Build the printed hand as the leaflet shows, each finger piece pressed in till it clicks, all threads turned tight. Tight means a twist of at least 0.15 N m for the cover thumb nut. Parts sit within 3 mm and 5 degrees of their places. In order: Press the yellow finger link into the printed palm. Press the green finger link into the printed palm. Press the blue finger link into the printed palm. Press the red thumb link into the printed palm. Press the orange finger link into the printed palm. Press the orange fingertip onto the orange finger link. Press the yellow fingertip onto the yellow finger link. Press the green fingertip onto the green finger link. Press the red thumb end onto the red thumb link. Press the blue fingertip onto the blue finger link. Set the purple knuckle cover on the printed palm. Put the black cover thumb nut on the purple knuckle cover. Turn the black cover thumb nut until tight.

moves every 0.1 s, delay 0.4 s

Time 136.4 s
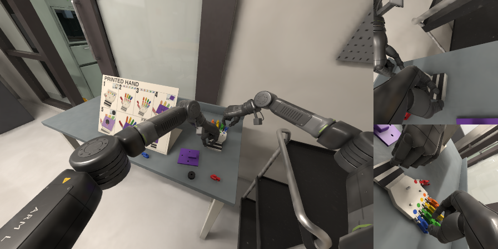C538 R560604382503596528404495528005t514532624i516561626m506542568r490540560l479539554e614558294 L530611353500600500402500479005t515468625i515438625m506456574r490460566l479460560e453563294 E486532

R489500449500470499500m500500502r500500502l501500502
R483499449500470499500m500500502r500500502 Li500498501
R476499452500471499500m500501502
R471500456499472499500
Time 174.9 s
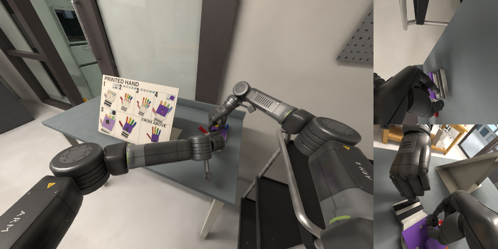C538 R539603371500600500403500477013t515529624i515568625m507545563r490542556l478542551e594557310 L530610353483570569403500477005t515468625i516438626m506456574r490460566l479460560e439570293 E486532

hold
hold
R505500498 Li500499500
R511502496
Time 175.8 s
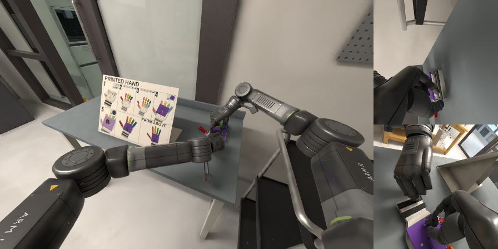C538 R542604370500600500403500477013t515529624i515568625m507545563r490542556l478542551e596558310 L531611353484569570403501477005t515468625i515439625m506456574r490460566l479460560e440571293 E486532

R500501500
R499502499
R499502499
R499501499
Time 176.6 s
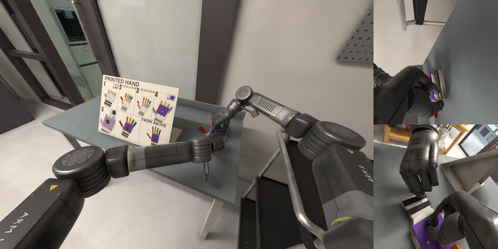C538 R543608369500600500403500477013t515529625i515568625m507545563r490542556l478542551e597559309 L531611353484569570403501477005t515468625i515439626m506456574r490460566l479460560e440571293 E486532

R500500499500518499500t503521493i503480494
R500500499500534500500t503522493e529496480
R501500498500542501500t503523492i503479493
R501500498500543500500
R500500498500542500500
R500500498501541500500
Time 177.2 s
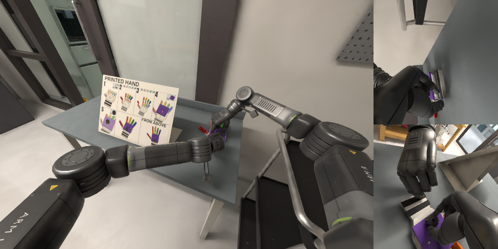C538 R544608369501600500401501487013t515529624i515567625m507545563r490543556l478542551e600559307 L531611353484569570403501477005t515468625i515439625m506456574r490460566l479460560e440571293 E486532

R499500498501541500500 Li499498501
R499500498500540500500e505491495
R499500498500540500500
R499500498500540500500
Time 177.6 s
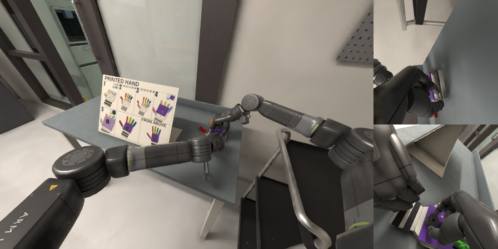C538 R544608369501600499412501547012t515529624i516568625m507545563r490543556l478542551e611556298 L531611353484569570403501477005t515468625i515439625m506456574r490460566l479460560e439571293 E486532

R499499499500531500500 Li500497501
R499499499500516500500
hold
hold
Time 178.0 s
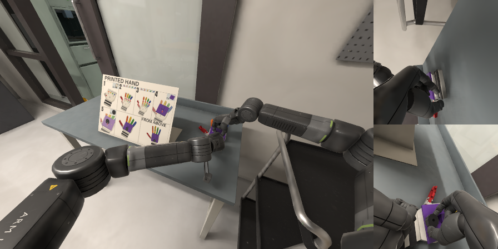C538 R544607369500600500452500588012t514529624i516568625m507545563r490543556l478542551e614553296 L531611353484569570403501477005t515468625i515439626m506456574r490460566l479460560e439571293 E486532

Rt504521493i502480494
Rt502510498i501490498 Li500497500
R499500499500496500500t499500500i501500500
R499499500500483500500t500499500i501501500e503494496
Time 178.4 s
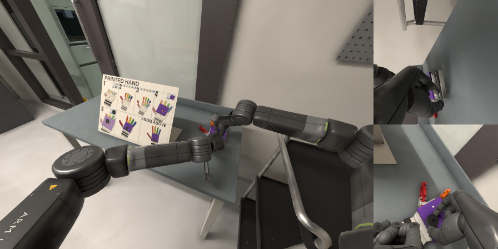C538 R544607369500600500479500598012t514529624i516568625m507545563r490543556l478542551e612553297 L531611353484569570403501477005t515468625i515439626m506456574r490460566l479460560e440571293 E486532

R498499500500469500500t500499500i501501500
R498498500501462500500t500498500i500501500
R498499500500461500500t499498500i500503500
R499498500500462500500t499497499i500503500
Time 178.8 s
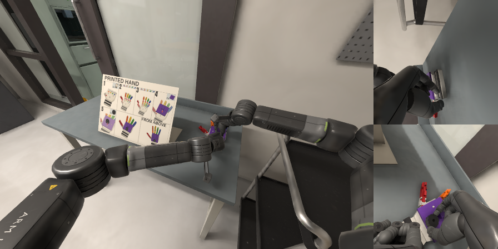C538 R544607369500600500477500597014t514528624i515568625m507545563r490543556l478542551e613553297 L531611353484569570403501477005t515468625i515438625m506456574r490460566l479460560e440571293 E486532

R499498500501459500500t499497499i500501500
R499498499501455500500i500499500e486518513 Li500498501
R499499498500452500500t500499500m500500501r500500501l500500501
R499500498500450500500t501498500i499500500m500499505r500498503l501498503
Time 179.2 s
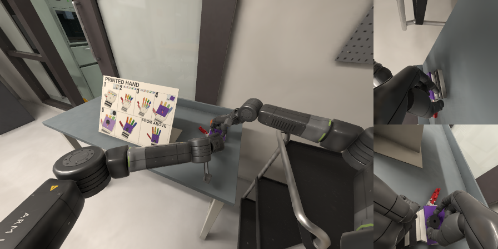C538 R543608369500600499433501574018t514525625i516571625m507545563r490543556l478542551e613553296 L530612353484569570403501477006t515468625i515438625m506456574r490460566l479460560e439572293 E486532

R498498499500453501500t501498501m500498507r500499503l501498505
R498499498500471500500i500501500m500498508r500498506l500499503
Ri500501500m500500506r500500504l500500502
R501498499r500500503l500500502
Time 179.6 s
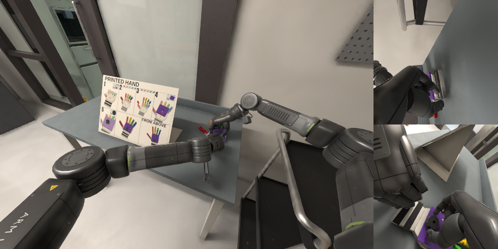C538 R543608369501600500402501520021t514523624i516571625m507545563r490543556l478542551e607559302 L531611353484569570403501477005t515468625i515438625m506456574r490460566l479460560e439571293 E486532

Rr500500502
Rt500505500i500497500m500500501r500499503l501499504 Li500499501
R499499500500500500500t500506500i500496500l501499503
R499499501t500506500i500496500 Li500499500
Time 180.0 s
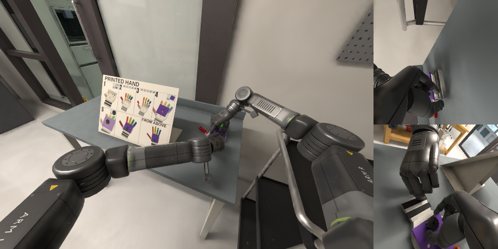C538 R543608368500600500403500476022t515520625i515572625m507543572r490541562l478540556e598561308 L531611353484569570403501477006t515468625i515438626m506456574r490460566l479460560e440571293 E486532

Rt500500499i500496500
Rt500500499i500496500
Ri500496500
R499499499i500496500
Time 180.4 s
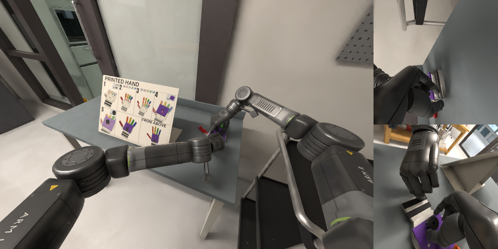C538 R543608369500600500403500477019t515523625i515570625m507544574r490540565l479539559e597560309 L531611353484569570403501477005t515468625i515438626m506456574r490460566l479460560e440571293 E486532

Ri500499500
R500499499500506500500t500510498i501491497m500500499r500500499l500501499
R500500500500522500500t501519495i502484494m500500497r500500497l501500497
R500500500500536500500t502524493i503479492l501500497e529496480
